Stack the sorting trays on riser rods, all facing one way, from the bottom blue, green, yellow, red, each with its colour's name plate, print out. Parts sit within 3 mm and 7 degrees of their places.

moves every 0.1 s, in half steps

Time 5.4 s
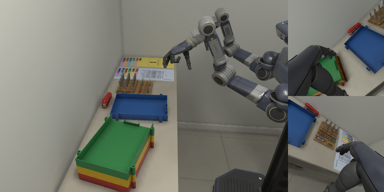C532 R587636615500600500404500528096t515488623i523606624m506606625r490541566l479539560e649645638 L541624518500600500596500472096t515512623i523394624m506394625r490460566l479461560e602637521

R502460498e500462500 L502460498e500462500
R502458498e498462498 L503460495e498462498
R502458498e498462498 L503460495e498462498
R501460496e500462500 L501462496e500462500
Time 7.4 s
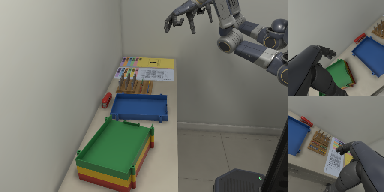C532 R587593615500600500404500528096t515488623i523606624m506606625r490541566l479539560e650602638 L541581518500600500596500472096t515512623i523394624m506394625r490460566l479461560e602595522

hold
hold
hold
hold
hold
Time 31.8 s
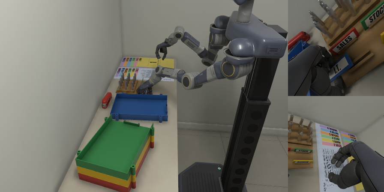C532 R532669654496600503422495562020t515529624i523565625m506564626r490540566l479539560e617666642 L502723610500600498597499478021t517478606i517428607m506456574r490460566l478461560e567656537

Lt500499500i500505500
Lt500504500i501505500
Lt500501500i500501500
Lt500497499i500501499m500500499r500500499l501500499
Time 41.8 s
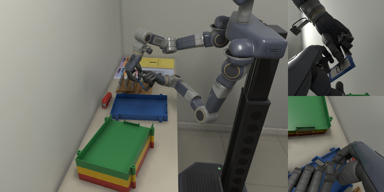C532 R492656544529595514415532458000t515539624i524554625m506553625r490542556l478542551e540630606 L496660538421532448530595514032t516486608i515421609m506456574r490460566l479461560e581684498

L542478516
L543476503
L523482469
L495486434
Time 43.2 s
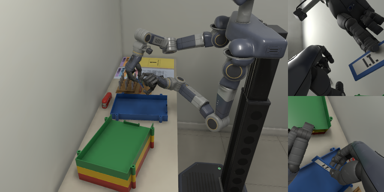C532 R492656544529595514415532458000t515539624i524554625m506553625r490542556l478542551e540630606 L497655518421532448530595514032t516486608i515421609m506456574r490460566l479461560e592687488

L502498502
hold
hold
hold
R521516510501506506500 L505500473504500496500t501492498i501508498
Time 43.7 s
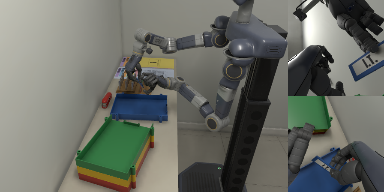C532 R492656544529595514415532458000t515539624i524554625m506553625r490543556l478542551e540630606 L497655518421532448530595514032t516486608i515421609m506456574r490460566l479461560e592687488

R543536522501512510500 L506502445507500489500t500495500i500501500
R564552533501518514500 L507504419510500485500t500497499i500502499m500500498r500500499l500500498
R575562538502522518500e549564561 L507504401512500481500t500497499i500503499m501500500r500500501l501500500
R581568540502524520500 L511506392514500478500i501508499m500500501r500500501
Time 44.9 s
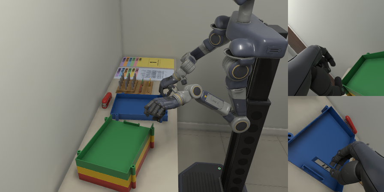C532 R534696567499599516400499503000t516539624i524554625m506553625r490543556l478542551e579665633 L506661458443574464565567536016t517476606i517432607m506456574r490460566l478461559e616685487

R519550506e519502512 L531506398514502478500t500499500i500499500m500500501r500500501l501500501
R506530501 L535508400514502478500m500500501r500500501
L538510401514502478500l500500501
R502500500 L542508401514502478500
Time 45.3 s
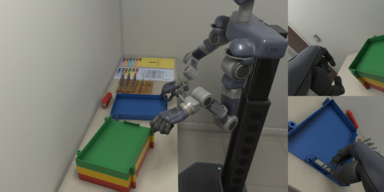C532 R538705569497598518400496507000t516539624i524554625m506553625r490543556l478542551e582665634 L513663435456585472575552542015t517474606i517432607m506457574r490460566l479461560e600687488

L544506403514502478500
L546506403514500478500
L550508404514500478500e403468436
L552508408514502478500
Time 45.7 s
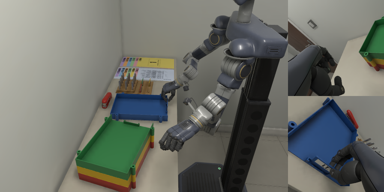C532 R538705569497598518400496507000t516539624i524554625m506553625r490543556l478542551e582665634 L525665411472595484583532546015t517474606i517432608m506456574r490460566l479461559e577683477

L551508414512502479500
L543504431508500483500
L529502453507500489500
L516500478503500494500
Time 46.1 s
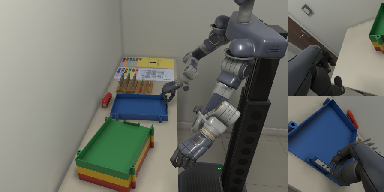C532 R538705568497598518400496507000t516539624i524554625m506553625r490543556l478542551e582665634 L534667396484598492586518547015t517474606i517432608m506456574r490460566l479461559e568675463

L506498495
hold
hold
hold
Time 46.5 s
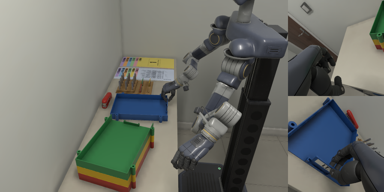C532 R538705569497598518400496507000t516539624i524554625m506553625r490543556l478542551e582665634 L534667395485599492586517547015t517474606i517432608m506456574r490460566l479461559e567675462

hold
R502498502
R502498504
hold
hold
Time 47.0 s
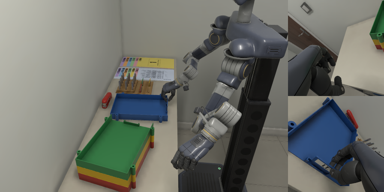C532 R538705569497598518400496507000t516539624i524554625m506553625r490543556l478542551e582665635 L534667395485599492586517547015t517474606i517432608m506456574r490460566l479461559e568675462

hold
R502504502502498502500
R502510502502494504500
R502514502
R500512504
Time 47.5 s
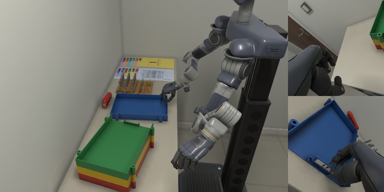C532 R538707569495598519400494504000t516539624i524554625m506553625r490543556l478542551e582664636 L534667395485599492586517547015t517474606i517432608m506456574r490460566l479461559e568675462

R500508502
R498504502
R498502500
R498502500
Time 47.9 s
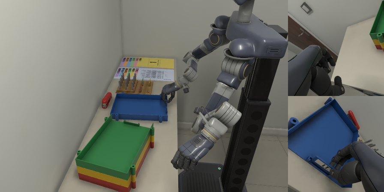C532 R537708569495598519400494504000t516539624i524554625m506553625r490543556l478542551e583664636 L534667395485599492586517547015t517474606i517432608m506456574r490460566l479461559e568675462

R498500498
R500498496t502510497i498496499m500493496
R499500494500498500500
R499500494500496500500
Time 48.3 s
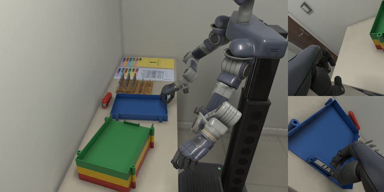C532 R536708568495598519400495503000t516538624i523554625m507553624r490543556l478542551e582665635 L534667395485598492586517547015t517474606i517432608m506456574r490460566l479461559e568675462

R500502498494494501500
R498504504486492501500
R499506508484496502500
R501506508484498502500
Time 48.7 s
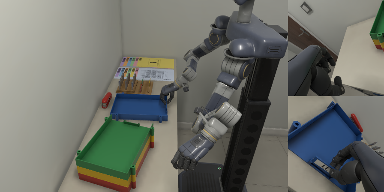C532 R536710568494599511400494499000t516538624i523554625m507552624r490543556l478542551e585662639 L534667395485599492586517547015t517474606i517432608m506456574r490460566l479461559e568675462

R501506506486500501500
R503508506490500501500
R504510504494500501500
R504510504498502500500
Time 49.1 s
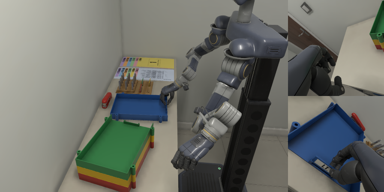C532 R536711568493600503400493500000t516538624i523554625m507552624r490543556l478542551e589660643 L534667395485598492586517547015t517474606i517432608m506456574r490460566l479461559e568675462

R504510504
R506508501500502500500
R504504502
hold
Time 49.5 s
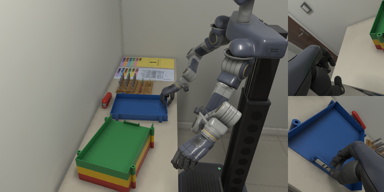C532 R537713569494600503400494501000t516538624i523554625m507552624r490543556l478542551e589661643 L534667395485599492586517547015t517474606i517432608m506456574r490460566l479461559e568675462

hold
Lt500501501i500499502
Lt501506509i500491511m499499510
Lt502518516i500478517m498487533
Lt498529515i504469513m499457547
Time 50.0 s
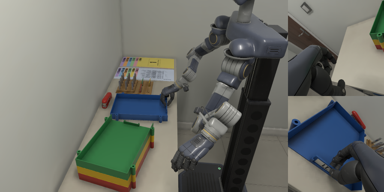C532 R537713569494600503400494501000t516538624i523554625m507552624r490543556l478542551e589661643 L534667395485599492586517547038t519486619i517414623m505451599r490460566l479461559e568675462

Rt500510497i500497499m499494497 Lt497528508i506477505m501443537
Lt499519501m502451516
Lt499508499i503498500m502480502
Li501499500m500491499
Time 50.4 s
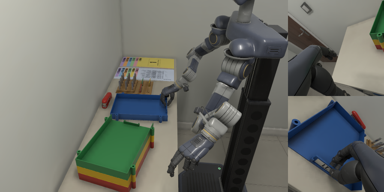C532 R537713569494600503400494501000t516539624i523554625m507553625r490543556l478542551e589661643 L534667395485599492586517547096t516510623i523397625m506398625r490460566l479461559e568675462

Lt499502500i501498500
Li501497499
Lm500499500
Lt500501500
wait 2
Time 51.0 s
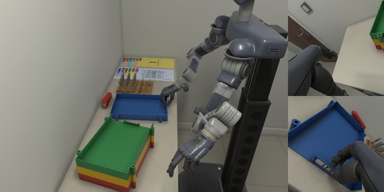C532 R537713569494600503400494501000t516539624i523554625m507553625r490543556l478542551e589661643 L534667395485599492586517547096t515512623i524397625m506394625r490460566l479461559e568675462

R502500500t500509497m499495497
Rt500504499i500499500m500498499
R502498500t500499500i500501500m500501500
R502494500t500498500i500502500m500502500
R502480500t500497500i500503500m500503500
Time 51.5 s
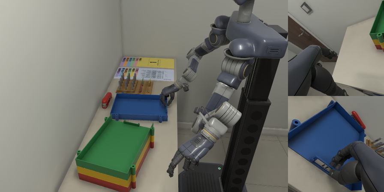C532 R537713569494600503400494501003t516537624i524555625m507554625r490543556l478542551e589661643 L534667395485599492586517547096t515512623i524397625m506394625r490460566l479461559e568675462

R498464504500502502500t500496500i500504500m500504500
R484456522500504502500t500491500i500509500m500510500r500499502l500499501
R467460544500506502500i500509500m500510500r500499504l500499503
R449470564500510504500t499495500r500497505l500499503e509468531
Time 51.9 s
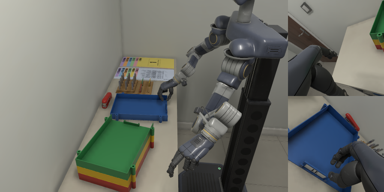C532 R533704573493600504400492504019t516529624i524564625m507563625r490542558l478541552e590659645 L534667395485598492586517547096t515512623i524397625m506394625r490460566l479461559e568675462

R438480577498514504500r500498506l501498506e514466533
R435484583498514504500l500499503e517468530
R437484585498514504500r500501503l500500503e517470526
R441484589501514506500r500500502l500500502e516472522
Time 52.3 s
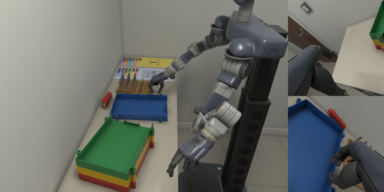C532 R518701591490599504402490514023t515528624i524566625m507566625r490540564l478539557e593651652 L534667395485599492586517547096t515512623i524397625m506394625r490460566l479461559e568675462

R443484591501514506500r500500502e514474521
R445484590501514506500e512476517
R447484590501514506500l501500501e508476515
R450486592500514504500e505476513
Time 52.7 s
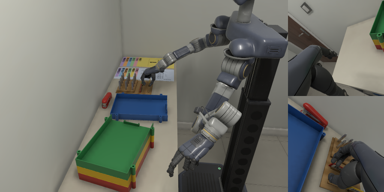C532 R506697610487599505404486524024t515528624i524566625m507566625r490540566l478539559e596646656 L534667395485598492586517547096t515512623i524397625m506394625r490460566l479461559e567675462

R452486594500514504500e503478512
R456484595501514506500e503480510
R458484597501514506500e501480510
R460484597501514506500e495482507
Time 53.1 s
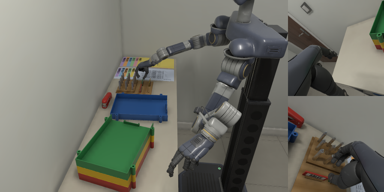C532 R495694632485599507408483534024t515528624i524566625m507566625r490540566l479539560e596641658 L534667395485598492586517547096t515512623i524397625m506394625r490460566l479461559e568675462

R460486597501514506500e492484505
R464488596500514504500e488484503
R468492592502514504500e486486501 L502500500
R479506565502510504500
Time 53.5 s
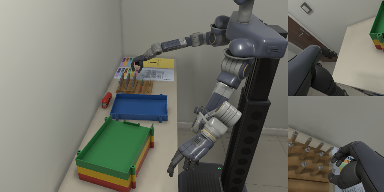C532 R486692653483598509412481544024t515528624i524566625m507566625r490540566l479539560e594637659 L534667395485598492586517547096t515512623i524397625m506394625r490460566l479461559e568675462

R492520535
R499516512500502502500
hold
hold
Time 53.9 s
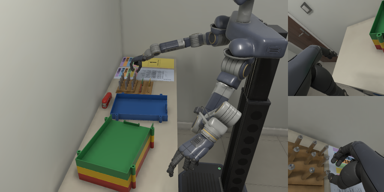C532 R485695657482598510414479546024t515528624i524566625m507566625r490540566l479539560e594638659 L534667395485598492586517547096t515512623i524397625m506394625r490460566l479461559e568675462

R502500500
hold
R502510498
R502526496
R502542498t500505500i500495500m500496500
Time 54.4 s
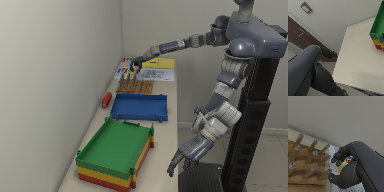C532 R485698657482598510414479546024t515528624i524566625m507566625r490540566l479539560e593640658 L534667395485598492586517547096t515512623i524397625m506394625r490460566l479461559e568675462

R502550500
R502548500t500505500i500495500m500496500e495520488
R502540500t500504500i500495500m500496500
R502526500t500504500i500495500m500496500
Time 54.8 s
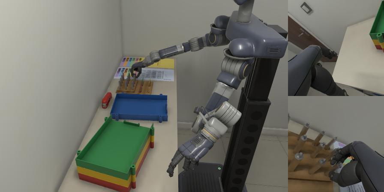C532 R485708657482598510414479546012t515533624i524560626m507561625r490540566l479539560e593645655 L534667395485598492586517547096t515512623i524397625m506394625r490460566l479461559e568675462

Rt500504500i500495500m500496500
Rt500499500i500494500m500496500
R502498500t500501500i500499500m499500500
Rt501506498i499498499m499499499r500500499l500500499
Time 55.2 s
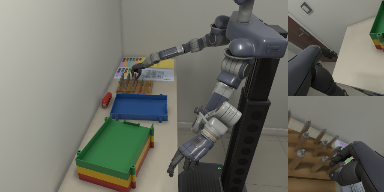C532 R485710657482598510414479546008t515533625i524556626m506558625r490540566l479539560e593646655 L534667395485598492586517547096t515512623i524397625m506394625r490460566l479461559e568675462

Rt501512496i499498498m500498498r500500497l500500497
Rt501510497i499497498
R502490500t500507498m500497499r500500497l501500497
R502474500t500505499i499496499r500500497l501501498
